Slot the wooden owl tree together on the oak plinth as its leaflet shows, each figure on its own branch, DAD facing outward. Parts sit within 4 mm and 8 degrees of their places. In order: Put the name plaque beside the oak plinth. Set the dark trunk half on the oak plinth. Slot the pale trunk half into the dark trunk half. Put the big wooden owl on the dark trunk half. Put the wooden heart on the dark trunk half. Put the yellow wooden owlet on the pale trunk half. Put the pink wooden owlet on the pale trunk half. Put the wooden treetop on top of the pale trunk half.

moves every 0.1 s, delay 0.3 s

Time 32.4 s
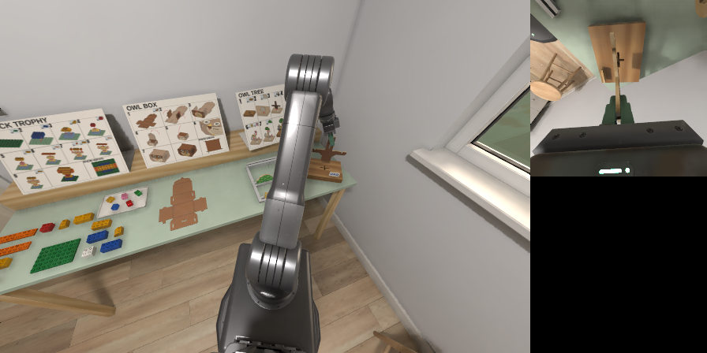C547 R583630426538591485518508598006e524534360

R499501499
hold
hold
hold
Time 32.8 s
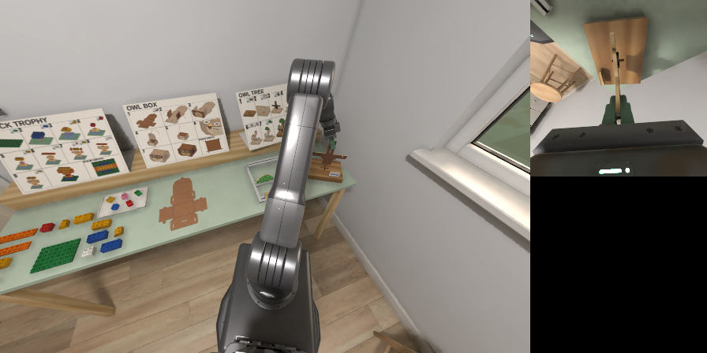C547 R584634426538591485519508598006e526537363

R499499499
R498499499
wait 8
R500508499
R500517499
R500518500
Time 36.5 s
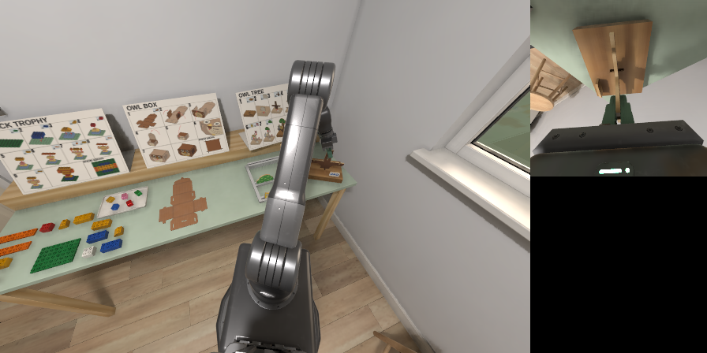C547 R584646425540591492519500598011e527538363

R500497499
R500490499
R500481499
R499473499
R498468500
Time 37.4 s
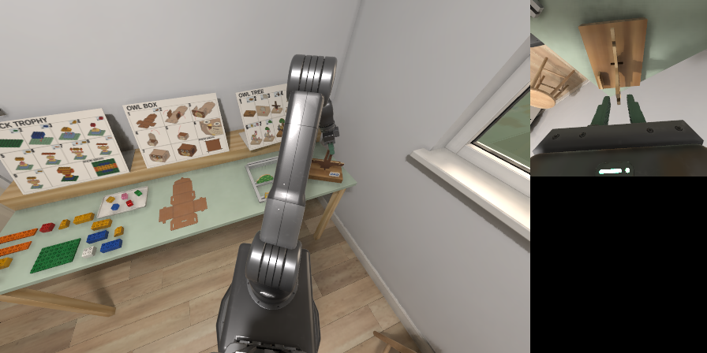C547 R583636425540591492519500598030e525534359

R462483528500486499500
R460486529500485500500
R460489529500485500500
R460491530501485500500
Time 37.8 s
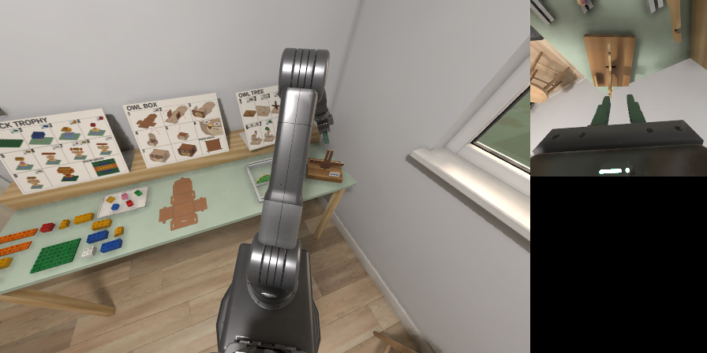C547 R573625432541591497506500600030e519531358

R460496530501486500500
R462500528500486500500
R470507522500489500500
R480512514501493500500
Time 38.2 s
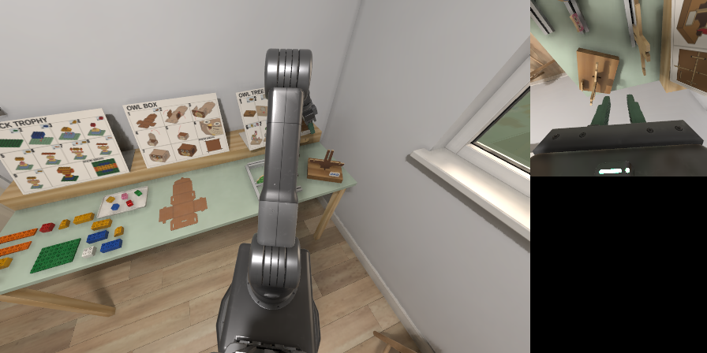C547 R556620446541591507484500599030e511531360

R490513507501496500500
R497512501
R500508499
hold
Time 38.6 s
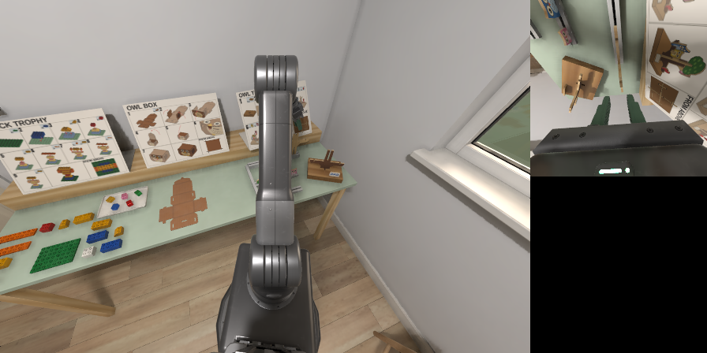C547 R543623456540591513468500595030e505535364

R500500499
hold
hold
hold
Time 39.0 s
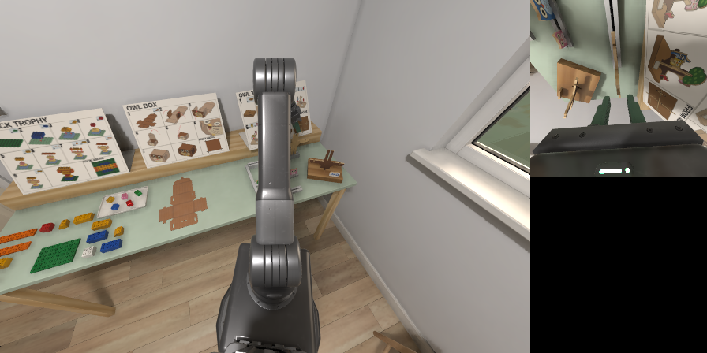C547 R542627456539591514467500594030e505536365

hold
hold
R501499499
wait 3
R501505499
R501513499
R501517499
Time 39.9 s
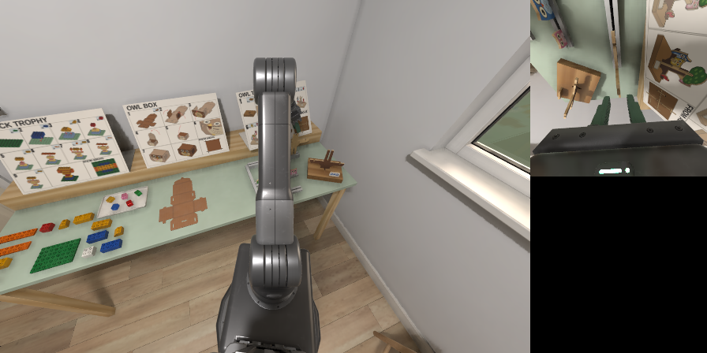C547 R542627456539591514467500594030e505536365

R500518500
R500515499
R500511499
hold
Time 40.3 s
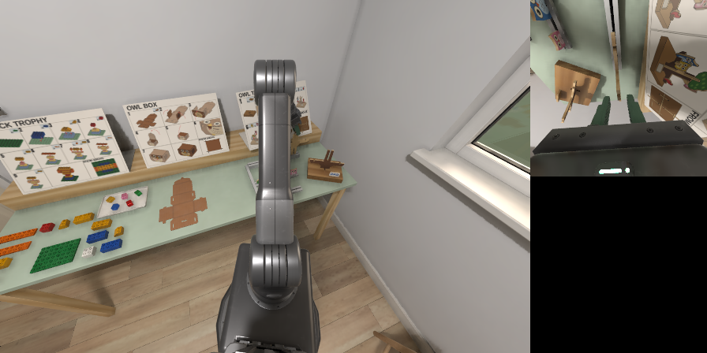C547 R543632456539591514467500594030e505538367

R500501499
R500499499500500500470
hold
hold
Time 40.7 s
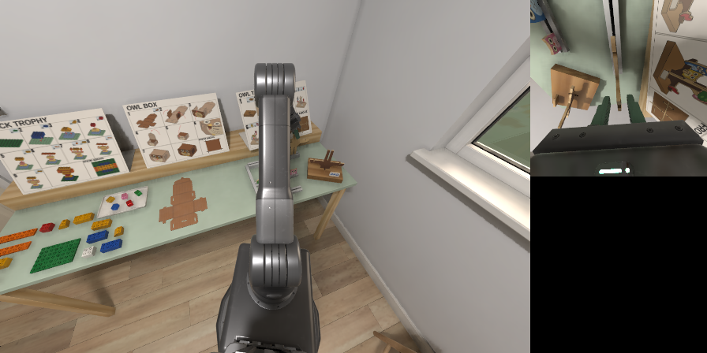C547 R543637456539591514467500594030e505540368

hold
hold
hold
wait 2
R500498499
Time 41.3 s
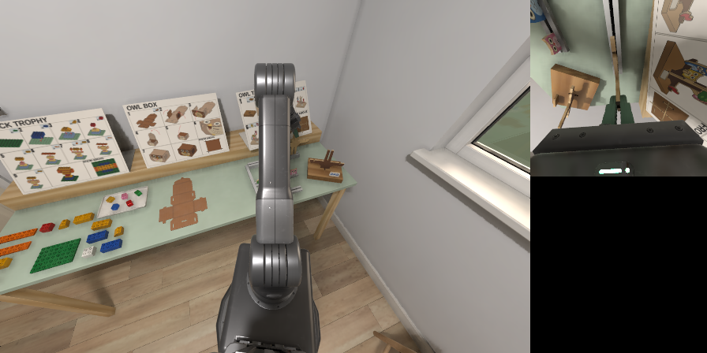C547 R543637456539591514467500594006e505540368

R500491499
R500483499
R501477498
R503474497500498500500
R510470491500493500500
R518466486500487500500
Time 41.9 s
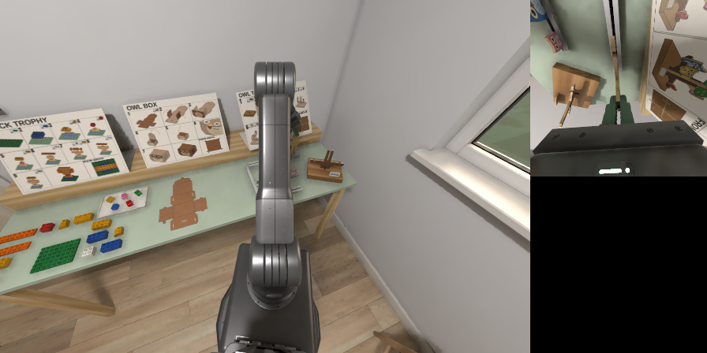C547 R543633456539591514467500594006e505539367

R523465482500483500500
R524467480500482500500
R524469480500482500500
R525471480500481499500
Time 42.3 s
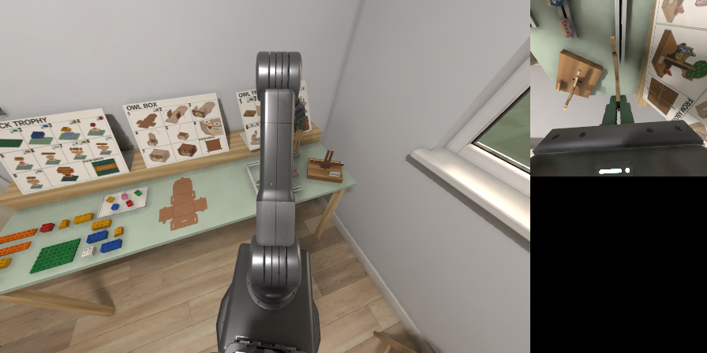C547 R547621453538591518457500590006e508531360

R525474480500481499500
R524475480500482500500
R524475480499482500500
R524476480499481500500
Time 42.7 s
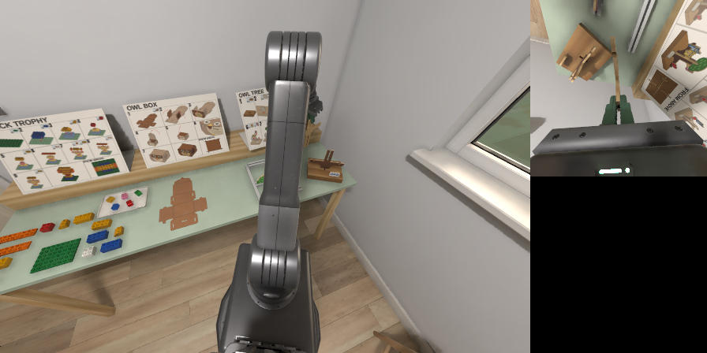C547 R558608445531591528434500575006e513522347

R524478480500481500500
R524480479500481500500
R523483479500482500500
R522486481500483499500
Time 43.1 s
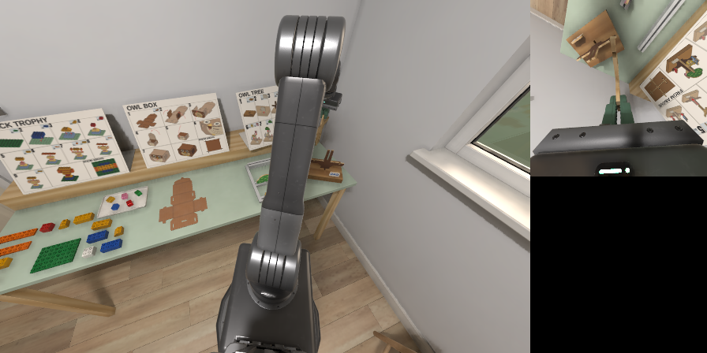C547 R568597437522591535415500553006e518516336

R517494485500486499500
R511503489500490500500
R505509494500495500500
R501511497
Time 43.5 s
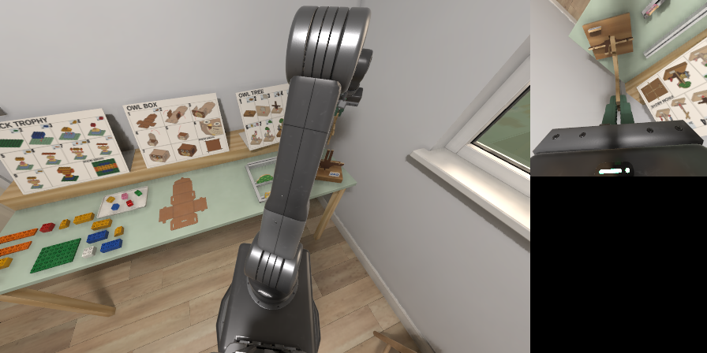C547 R578590429512591540404500529006e522514329

R499507499
R499502499
hold
hold
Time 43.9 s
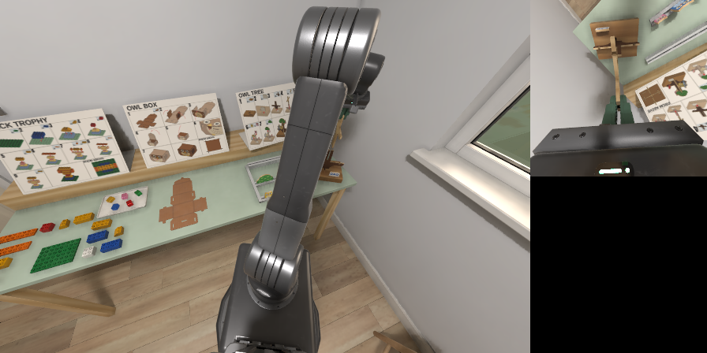C547 R582593426508591541402500519006e524514329

hold
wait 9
R498504500
R498510500
R499512500
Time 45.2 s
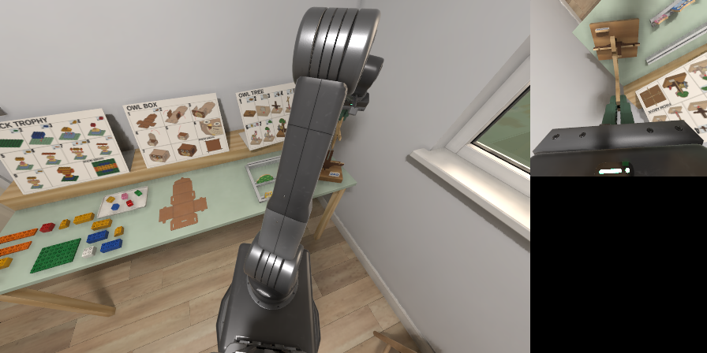C547 R582594426508591541402500520006e524514329

R500510499
R499511499
R499515499
R499522499
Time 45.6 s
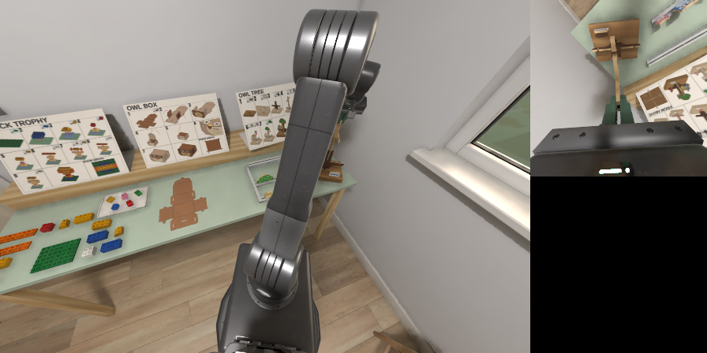C547 R581598426508591541402500520006e525515330

R499527498
R499527499
R499524499
R499521499
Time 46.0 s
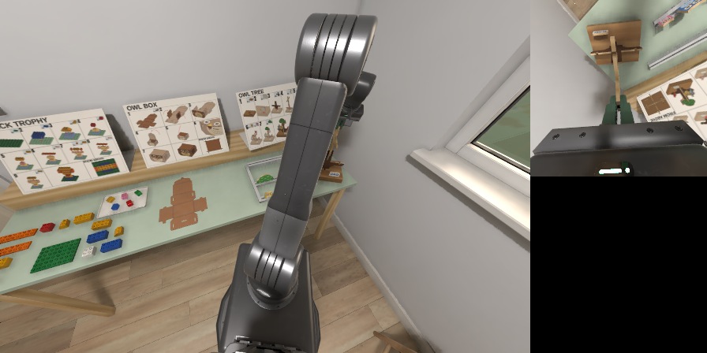C547 R581607426508591541402500520006e526516333

R500519499
R500521499
R499524499
R499521499
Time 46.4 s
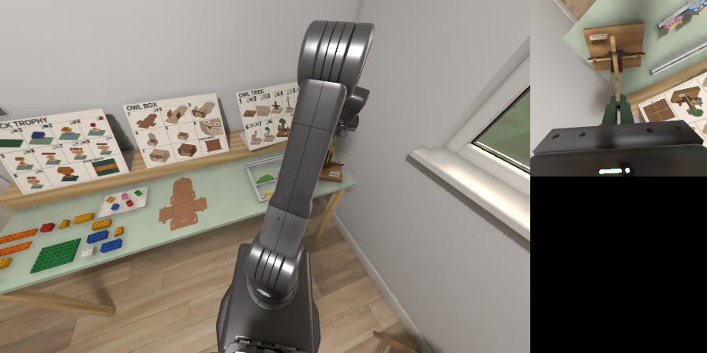C547 R581617426508591541402500520006e528518336

R499515499
R499508499
R499502499
hold
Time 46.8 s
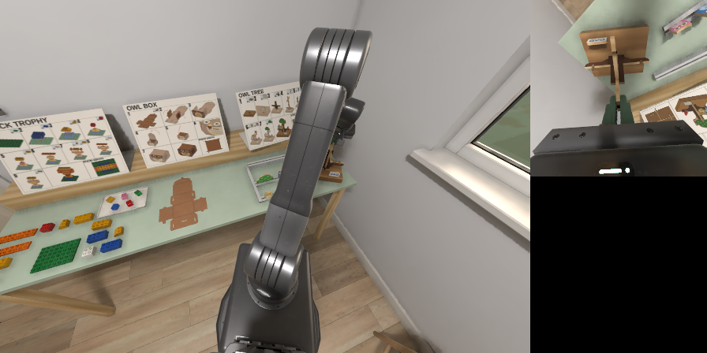C547 R581627426508591541402500520006e529521340

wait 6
R500501499
R500503499
R500503499
R499502499
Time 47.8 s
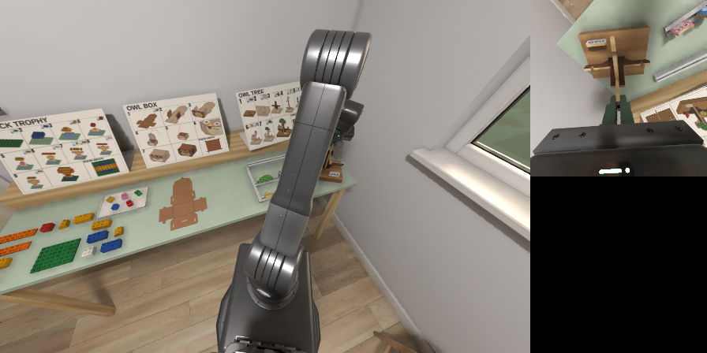C547 R581628426508591541402500520006e530521341

hold
R498500499
R498500499
R499500499
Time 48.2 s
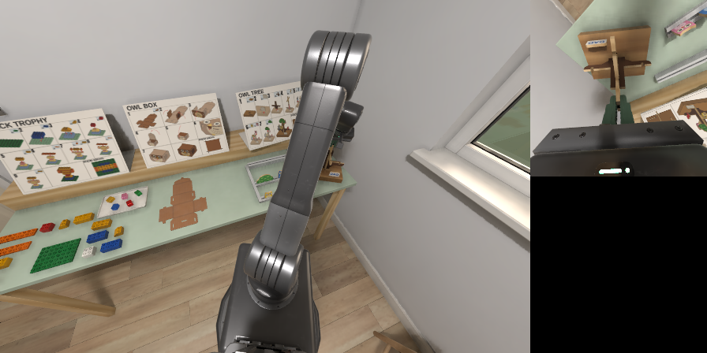C547 R581630426508591541402500520006e530522342

R501500499
hold
R502500499
hold
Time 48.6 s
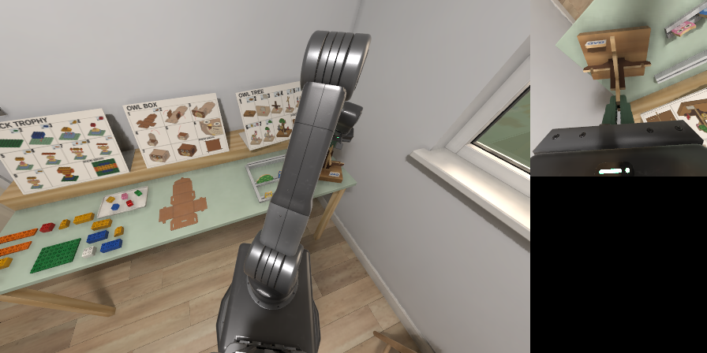C547 R581630426509591541402500520006e530522342

R501500499
R501500499
R502500499
hold
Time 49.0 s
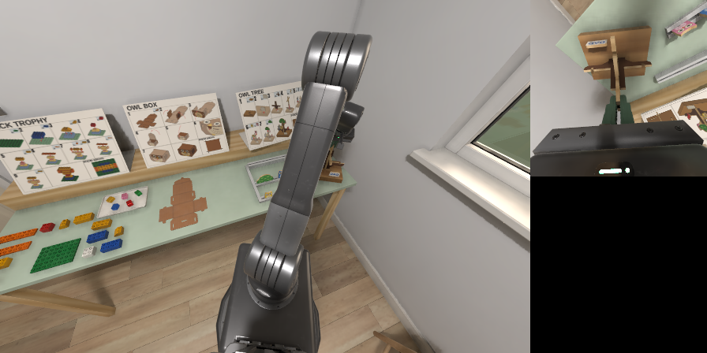C547 R582630426508591541402500520006e531522342

R499501499
R497502500
R497503500
hold
